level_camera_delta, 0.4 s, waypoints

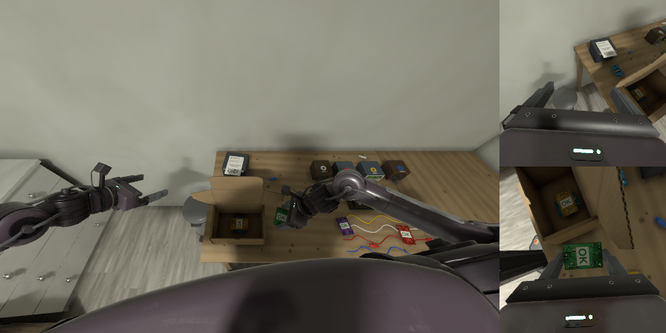R 124 625 229, -40 91 8, 31 5 95, 74. L -336 503 295, 39 64 66, 86 0 -50, 110. Base. Head -10 53. Camera 1547, 0 80 60, 100 0 0

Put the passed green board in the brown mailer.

R391493490501519494494 L499501501500500500500 B500500500
